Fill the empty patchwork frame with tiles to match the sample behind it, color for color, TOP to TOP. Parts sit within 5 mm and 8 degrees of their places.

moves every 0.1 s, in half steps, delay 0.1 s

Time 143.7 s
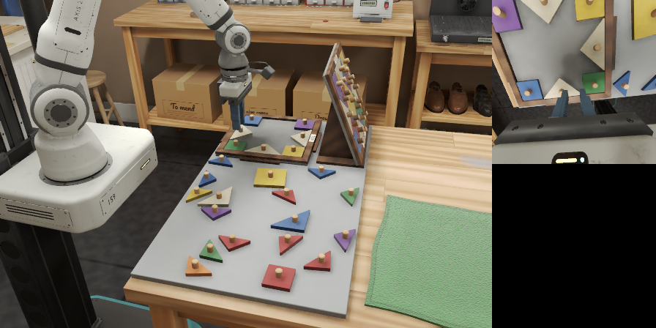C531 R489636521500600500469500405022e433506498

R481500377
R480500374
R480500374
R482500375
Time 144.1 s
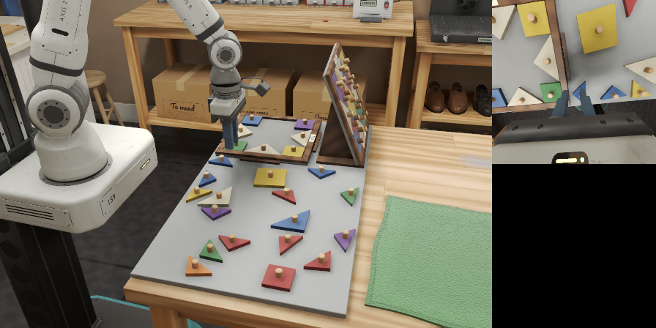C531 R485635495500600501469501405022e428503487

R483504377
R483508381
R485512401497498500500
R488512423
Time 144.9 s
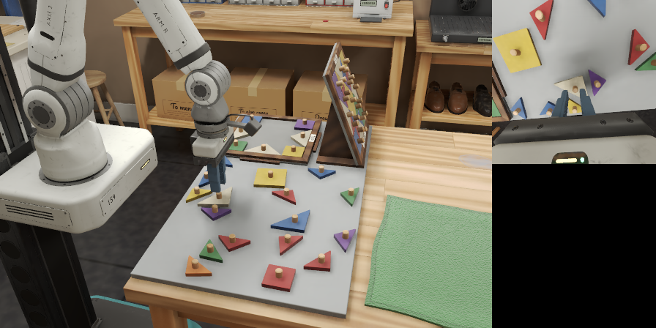C531 R480638458500600501470501405022e428504473

R500508500499500502500
hold
hold
hold
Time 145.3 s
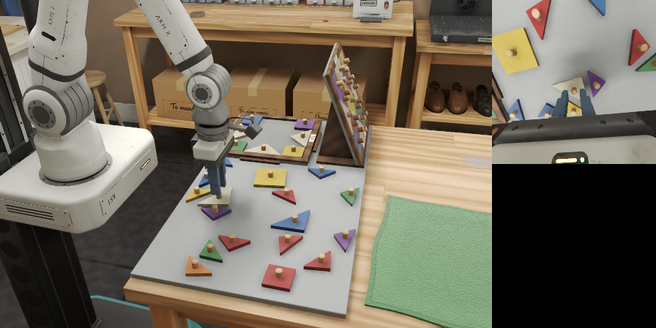C531 R480640457500600500470500405022e430504472

R500508500
R500518500
R500520500
R500514500
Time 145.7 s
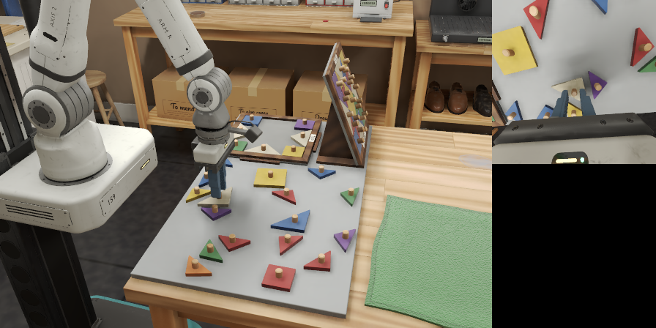C531 R480642457500600500470500405022e431505472

R500508500
hold
hold
R500498500500500500478
hold
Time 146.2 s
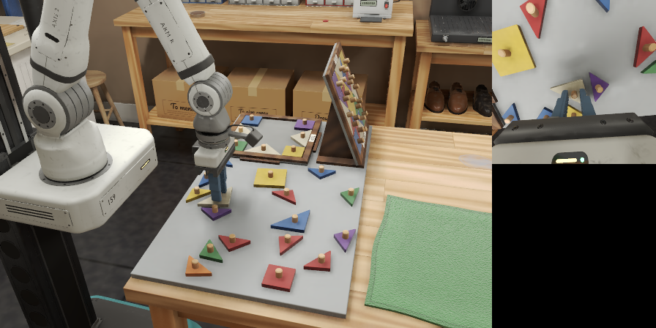C531 R480644457500600500470500405022e433506471

hold
hold
hold
hold
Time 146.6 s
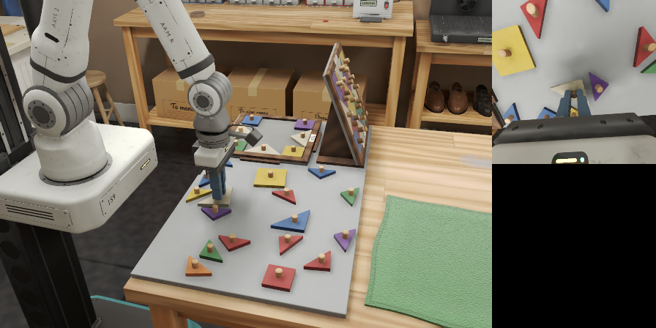C531 R480644457500600500470500405011e433506471

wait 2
R500478500
R500458500
R501450506500502500500
R505456516500506500500
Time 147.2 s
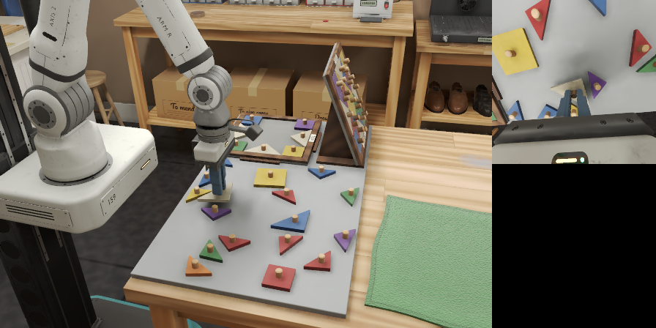C531 R480639457500600500470500405011e429504473

R518468542500514500500
R529480570500522500500
R540490593500528500500
R544498604503532500500
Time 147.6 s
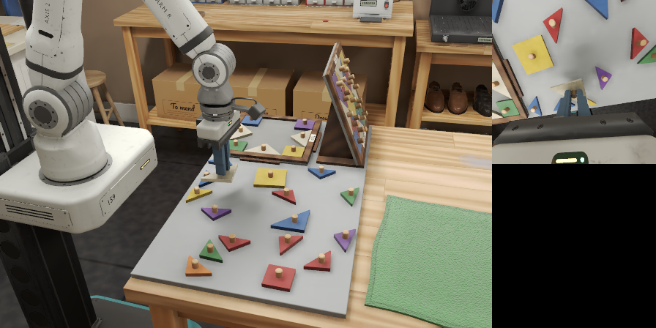C531 R484632466500600499461499408011e424502477

R546502608503534500500
R545502610503534500500
R545500610501534498500
R545500610501536498500
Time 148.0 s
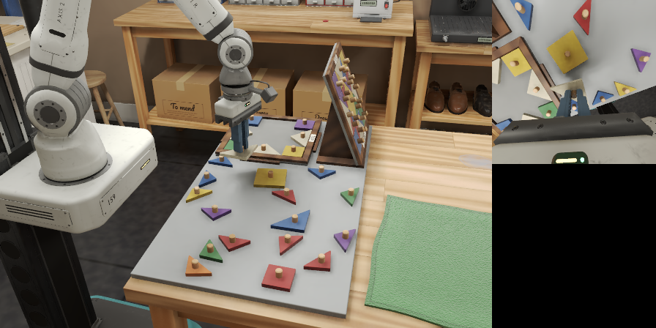C531 R493632489500600500440499420011e430504485

R547500609503536500500
R547502609503534500500
R547502609501534498500
R545502610501534498500
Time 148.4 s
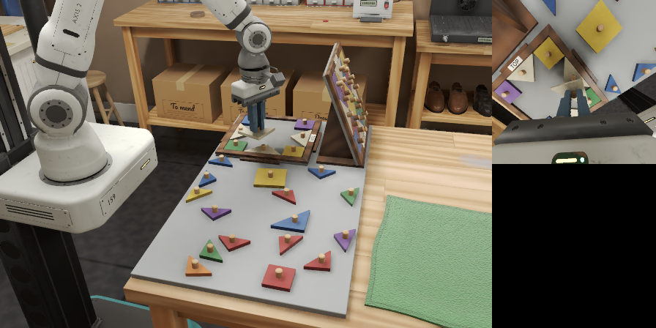C531 R502632512500600500421500438011e438508495

R546506608503534500500
R544512604502534501500
R536516588502528501500
R527518566501520498500
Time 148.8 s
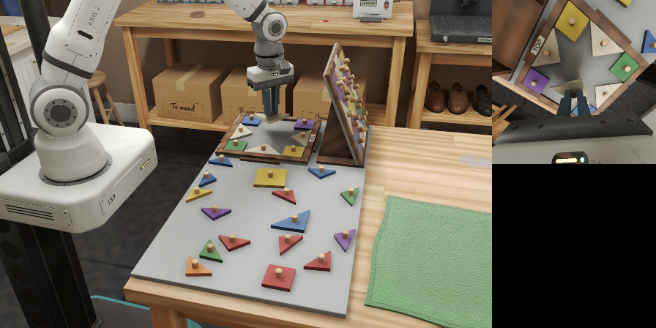C531 R510632533500600500410500457011e446515506

R516512538501512498500
R507510518501506498500
R502512507
R500516500
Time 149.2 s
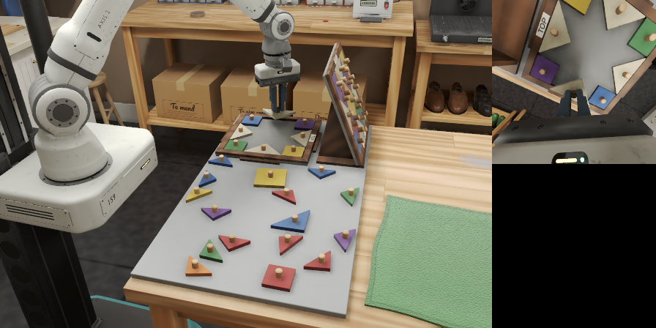C531 R515636545500600500405500470011e451519511

R500514500
R500508500
R500502500
hold
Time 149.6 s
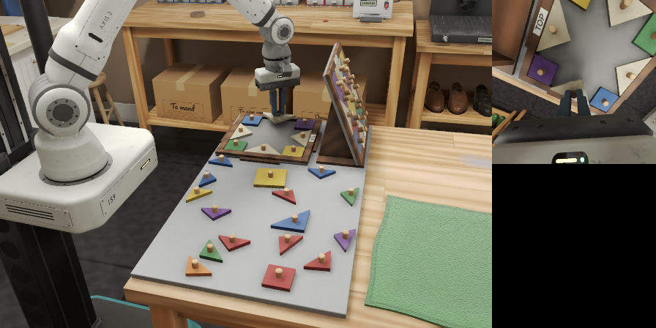C531 R516639546500600500405500470011e452520512

hold
R500510500
R500518500500502500500
R502516501
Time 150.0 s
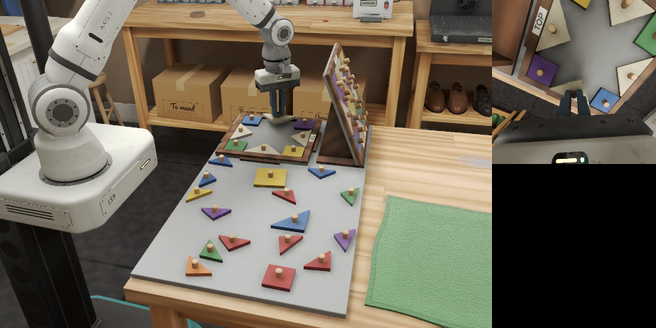C531 R515640545500600500404500470011e452521512

R500508503
R500506503
R500504500
R500502500
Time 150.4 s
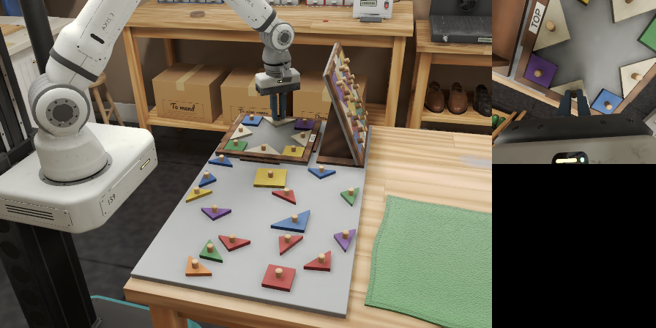C531 R516642546500600500404500471011e454522513

hold
R500502500
hold
R500502500500500500511
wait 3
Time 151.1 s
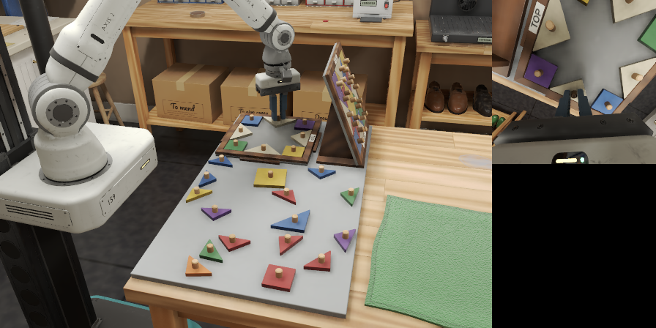C531 R516642546500600500404500471018e454522513

hold
hold
R500484500
R498470499
R495470494500498500500
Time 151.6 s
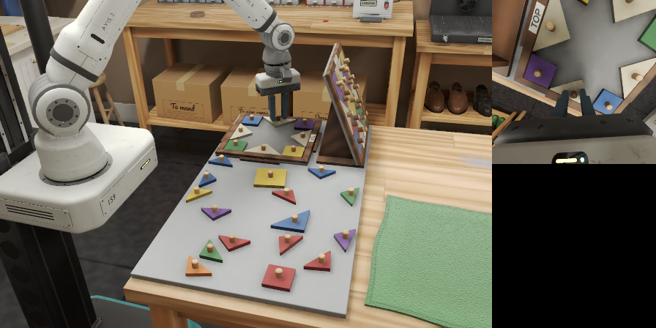C531 R516641546500600500404500471022e453522513

R491478486500494500500
R478484460500486500500
R461488432500476500500
R447492412500470500500
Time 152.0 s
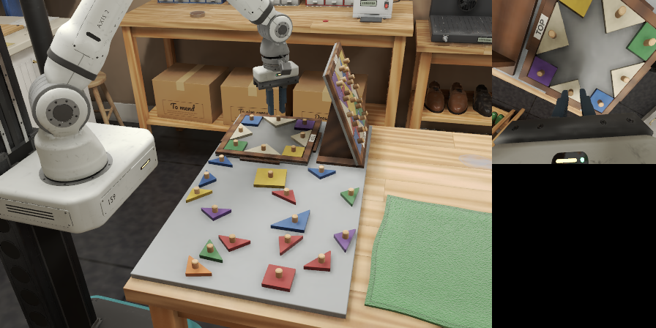C531 R513636542500600500406500466022e449518509

R441498402499466502500
R439500398499464502500
R438500397499464502500
R438500397500464500500
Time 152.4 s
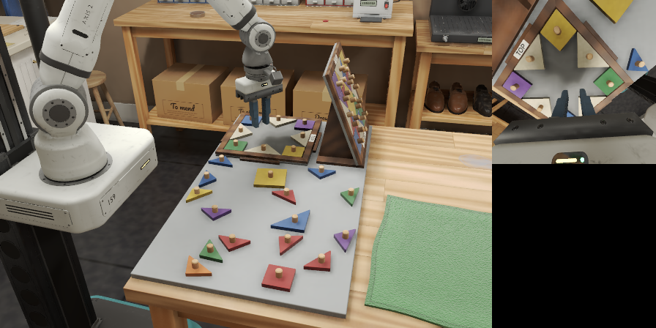C531 R502635521500600500417500444022e441510499

R439500398500464500500
R439500398497464500500
R438500397497464500500
R438498397499464502500
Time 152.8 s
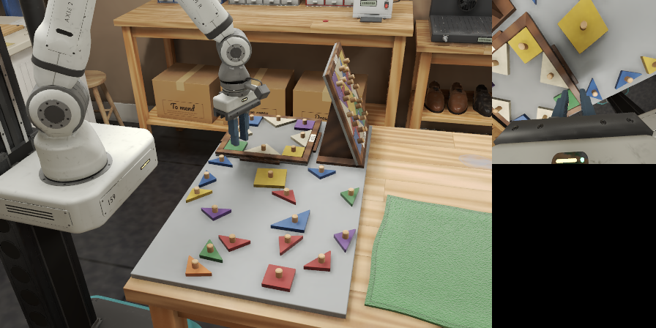C531 R489635499500600501435501424022e431504489

R438500397499464502500
R441504399497464500500
R443508403497466500500
R452510418497472500500
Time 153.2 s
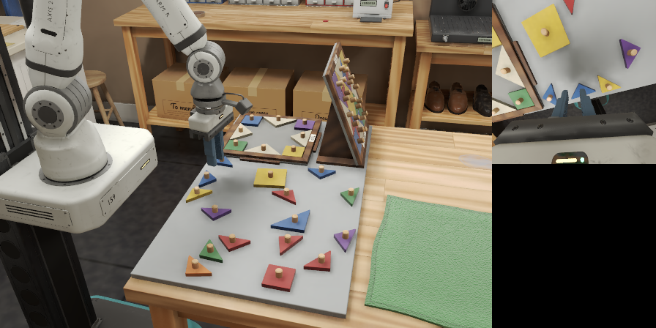C531 R477636480500600501455501411022e422501481

R463512436499478502500
R479510461499488502500
R492506481497494500500
R498508493
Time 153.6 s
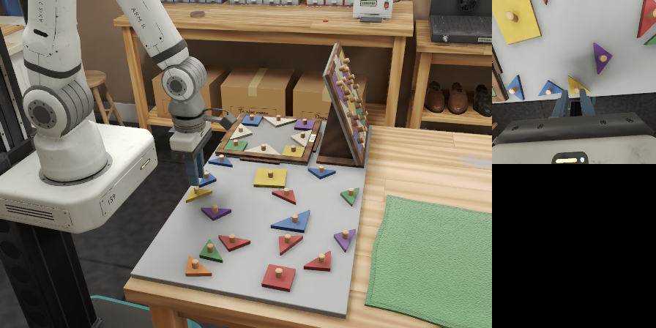C531 R468638463500600501473501404022e420501476

R500510497
hold
hold
hold
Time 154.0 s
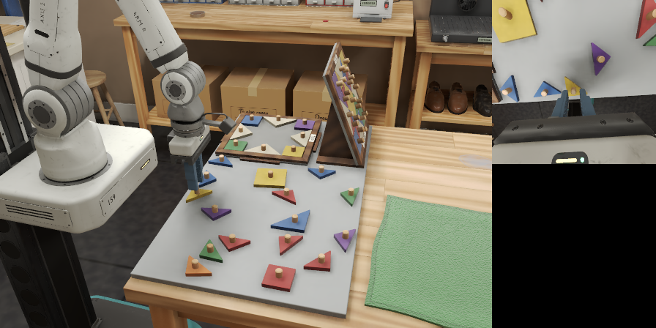C531 R468640462500600500474500403022e421501475

R500510500
R502520501
R502520501
R500514500
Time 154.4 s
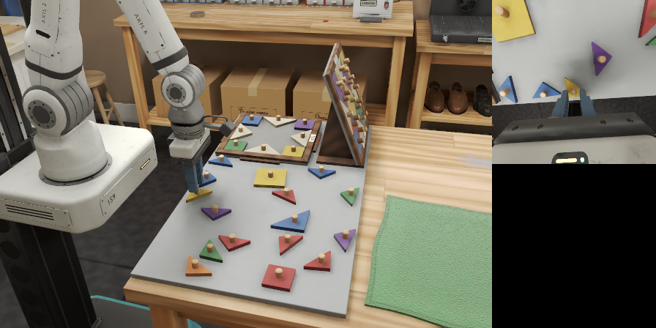C531 R468642462500600500474500403022e423502475

hold
hold
R500500500500500500478
hold
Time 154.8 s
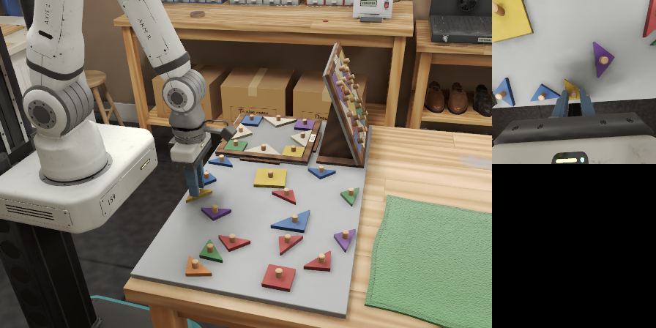C531 R468644462500600500474500403022e425503474

hold
hold
hold
hold
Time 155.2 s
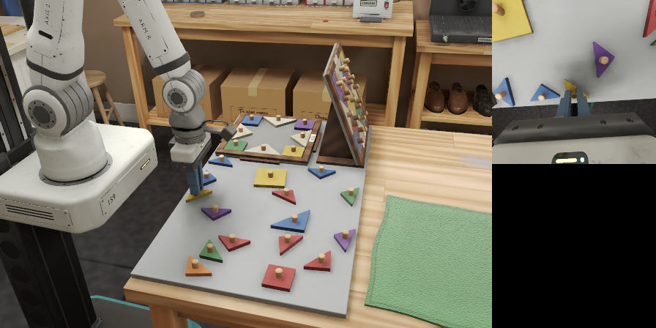C531 R468644462500600500474500403011e426503474

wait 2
R500478500
R502456501
R504450505
R512456514
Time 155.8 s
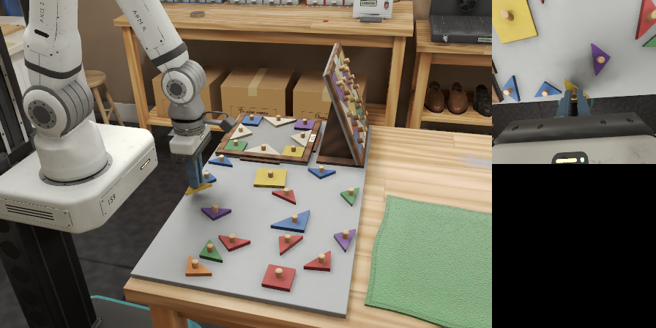C531 R468638463500600500474500403011e421501476

R535468537502502501500
R557480561
R575492580500502500500
R585498590
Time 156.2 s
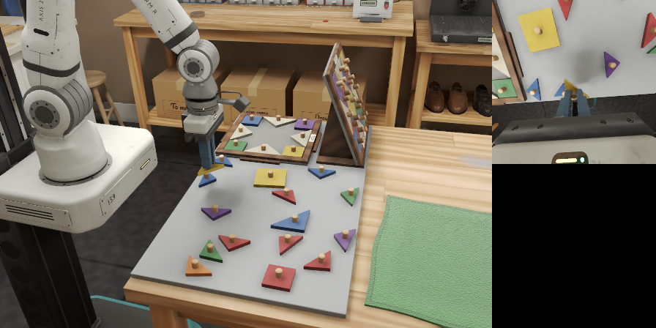C531 R477632472500600500473500404011e418500479

R588500595501502498500
R588502595503502500500
R588502595503502500500
R588500595501502498500
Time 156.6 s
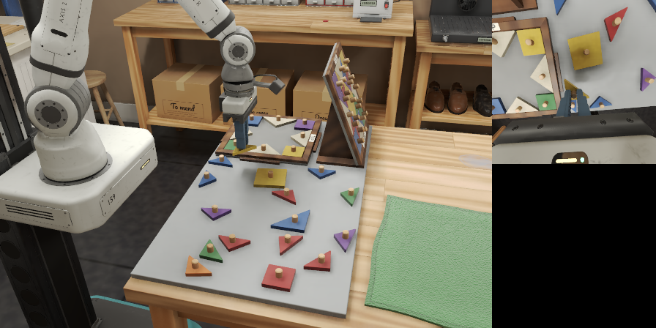C531 R495632493499600499472499404011e430504486

R588500595501504498500
R590502594
R590508594
R585512590501502498500
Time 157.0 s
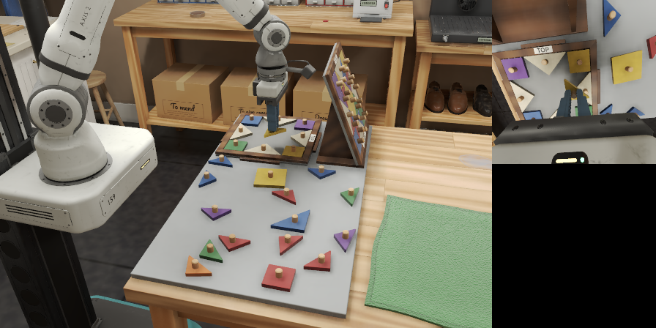C531 R514632513500600500470499405011e444511494

R570516576
R555518557501502498500
R533516533
R515512517
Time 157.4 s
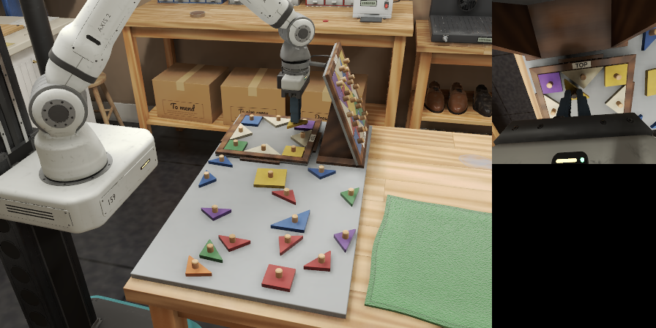C531 R527635528500600500468500405011e455520503

R505512506
R502516501
R501514498
R500508497
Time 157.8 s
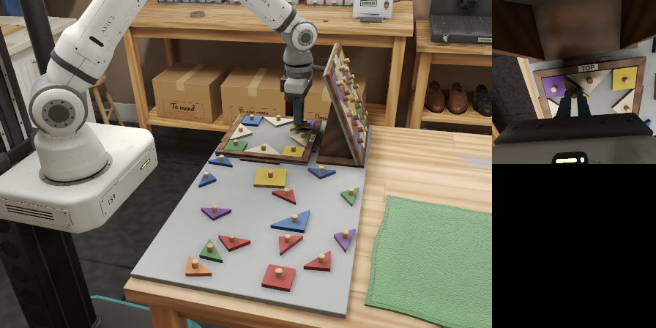C531 R528638530500600500468500405011e458523504

hold
hold
hold
R498508499
R498518499
